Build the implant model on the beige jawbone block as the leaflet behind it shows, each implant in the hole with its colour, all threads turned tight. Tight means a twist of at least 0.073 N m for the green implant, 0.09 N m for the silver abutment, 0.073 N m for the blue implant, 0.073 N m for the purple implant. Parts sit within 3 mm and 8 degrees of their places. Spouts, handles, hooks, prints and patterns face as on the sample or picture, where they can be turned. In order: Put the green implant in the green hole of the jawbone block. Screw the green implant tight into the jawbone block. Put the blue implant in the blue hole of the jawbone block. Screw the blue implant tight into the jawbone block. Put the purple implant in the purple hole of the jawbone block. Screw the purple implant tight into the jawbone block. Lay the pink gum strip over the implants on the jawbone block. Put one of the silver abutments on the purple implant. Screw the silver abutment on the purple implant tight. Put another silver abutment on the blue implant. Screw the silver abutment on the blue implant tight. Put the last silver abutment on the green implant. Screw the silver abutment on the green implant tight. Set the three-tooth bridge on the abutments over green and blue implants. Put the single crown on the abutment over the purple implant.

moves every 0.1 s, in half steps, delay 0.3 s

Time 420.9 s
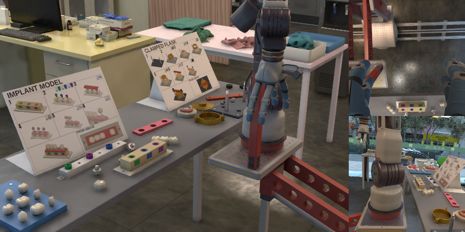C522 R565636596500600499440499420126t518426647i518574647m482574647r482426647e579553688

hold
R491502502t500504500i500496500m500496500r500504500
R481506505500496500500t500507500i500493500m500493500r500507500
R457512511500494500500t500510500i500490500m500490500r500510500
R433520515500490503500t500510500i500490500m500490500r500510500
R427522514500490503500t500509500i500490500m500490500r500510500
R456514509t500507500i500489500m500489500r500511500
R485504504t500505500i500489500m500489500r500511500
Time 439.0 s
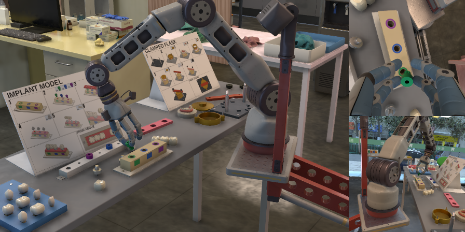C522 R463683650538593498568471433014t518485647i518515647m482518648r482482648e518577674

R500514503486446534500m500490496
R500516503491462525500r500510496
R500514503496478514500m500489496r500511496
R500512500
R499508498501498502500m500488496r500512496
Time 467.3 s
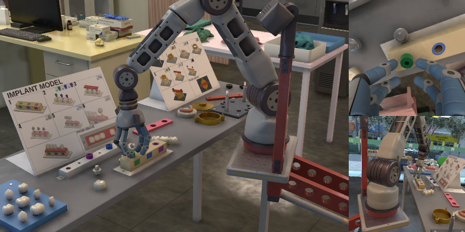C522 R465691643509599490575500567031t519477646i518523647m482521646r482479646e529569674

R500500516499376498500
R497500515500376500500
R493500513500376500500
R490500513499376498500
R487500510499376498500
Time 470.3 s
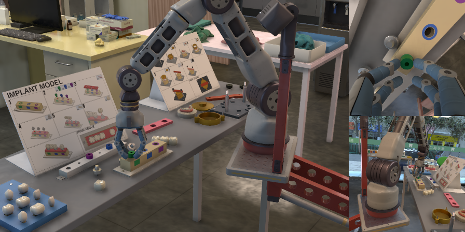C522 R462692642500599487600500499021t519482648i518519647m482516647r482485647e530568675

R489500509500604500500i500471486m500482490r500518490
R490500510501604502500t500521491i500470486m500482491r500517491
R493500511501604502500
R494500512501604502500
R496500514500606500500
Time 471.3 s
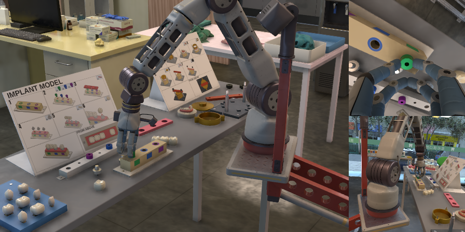C522 R458692647487599503480500402017t519484646i518517646m482506643r482495642e532568673

R512500508501620502500
R515500506501624502500
R515500503500624500500
R514500499500624500500
R515500496500626500500
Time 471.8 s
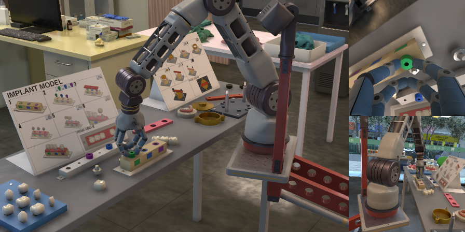C522 R461692650495599513405500467017t519483647i518517646m482506643r482495642e531569671

R514500492501626502500
R511500488501624502500
R507500487500624500500
R506500485500624500500
R503500485500624500500
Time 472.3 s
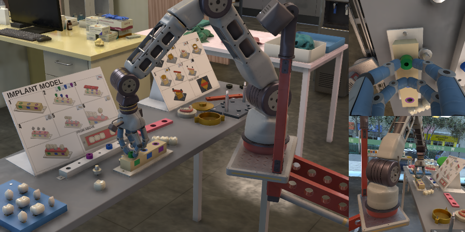C522 R465693649510599510430499571017t518483647i518517646m482506643r482495642e528571671

R498500484501624502500
R495502484501624502500
R492502486500624500500
R491500489500614500500
R491500492500598500500i500472487m500483491
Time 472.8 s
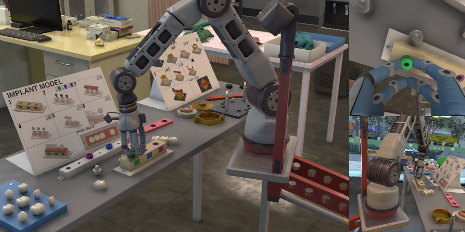C522 R466693645513599496533500594017t518484647i518517646m482506643r482495642e527571672

R492500496501570502500t500510496i500486495m500492496r500508496
R496498498500540500500t499500500i500499500m500499500r500501500
R499498498500516500500t500499500i500501500m500501500r500499500
hold
Rt500500499i500500499m500500499r500499499
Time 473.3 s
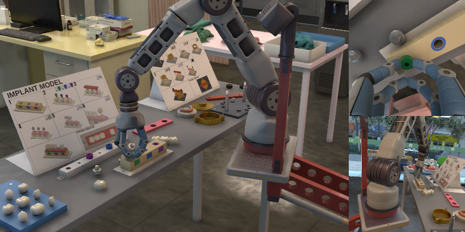C522 R464693643505599487593500538018t518483647i518517647m482506643r482495643e529570674

R500500500500500500500t500499500i500501500m500501500r500499500
Rt500495500i500505500m500506501r500494501
Rt500494499i500506499m500511502r500488502
Rt500496500i500504500m500512503r500487503
Rt501500500i500501500m500509502r500490502
R500498500t500501500i500499500r500494501
R500494500m500503501r500497501
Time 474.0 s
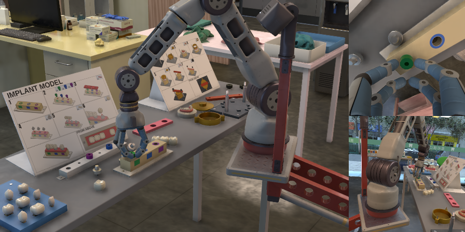C522 R464693642505599487594500534029t518477647i518522647m482512644r482489644e529569674

R502492503500472500500i500499500r500498501
R508492507500424500500
R510496510500388500500m500501500
R512498511500378500500
R508500514499376498500
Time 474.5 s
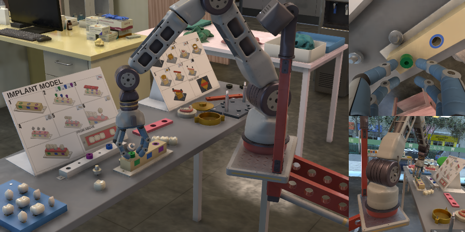C522 R464691643506599487591500540030t518477646i518523646m482522646r482478646e529569674

R504500515499376498500
R500500516500376500500
R497500515500376500500
R492500516500376500500
R490500513499378498500
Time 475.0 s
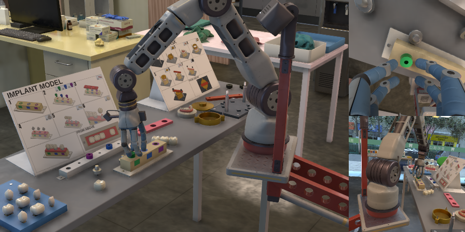C522 R466691646514599499509500600030t518477646i518523647m482523647r482478647e528570673

R487500510499378498500
R486500508500376500500
R485502504500376500500
R484504500500376500500
R486506498500394500500t500503500i500496500m500496500r500504500
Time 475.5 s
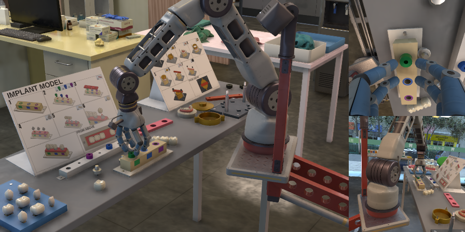C522 R464691650507599512415500553030t518477646i518523647m482523647r482478647e528570671

R492506499500422500500t500507500i500495500m500495500r500505500
R496506498500456500500i500495500r500505500
R499504498500486500500i500495500m500495500r500505500
R500500500500518500500t500498500i500499500m500495500r500505500
R504502502500548500500t500502499i500498499m500498499r500502499
